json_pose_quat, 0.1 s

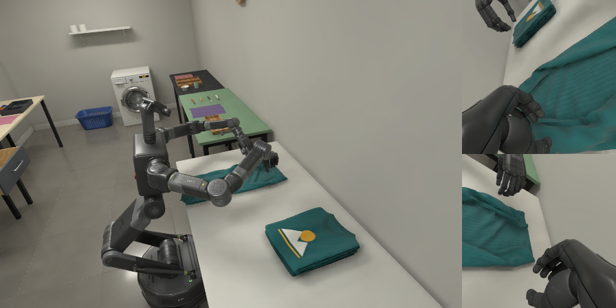R 614 -216 990, 14 0 -99, 56 82 8, 26, tips 15 26 124, 21 67 125, 4 68 125, -13 68 122, -28 70 109. L 593 109 909, 14 1 -99, -24 97 -3, 31, tips 15 -24 124, 21 -69 126, 4 -70 125, -12 -69 122, -28 -72 109. Base. Camera 102 -1376 1817, 22 84 -50, 95 -30 -7
{"right": {"position": [0.614, -0.216, 0.990], "rotation": [0.066, 0.298, 0.952, 0.021], "gripper": 0.026, "thumb": [0.015, 0.026, 0.124], "index": [0.021, 0.067, 0.125], "middle": [0.004, 0.068, 0.125], "ring": [-0.013, 0.068, 0.122], "little": [-0.028, 0.070, 0.109]}, "left": {"position": [0.593, 0.109, 0.909], "rotation": [0.068, -0.124, 0.990, -0.006], "gripper": 0.031, "thumb": [0.015, -0.024, 0.124], "index": [0.021, -0.069, 0.126], "middle": [0.004, -0.070, 0.125], "ring": [-0.012, -0.069, 0.122], "little": [-0.028, -0.072, 0.109]}, "base": [0.000, 0.000, 0.000]}

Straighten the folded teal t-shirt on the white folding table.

{"right": {"index": [0.021, 0.068, 0.125], "little": [-0.027, 0.070, 0.109]}, "left": {"position": [0.593, 0.087, 0.879], "rotation": [0.068, -0.069, 0.995, -0.003], "thumb": [0.015, -0.023, 0.125], "little": [-0.028, -0.071, 0.109]}}
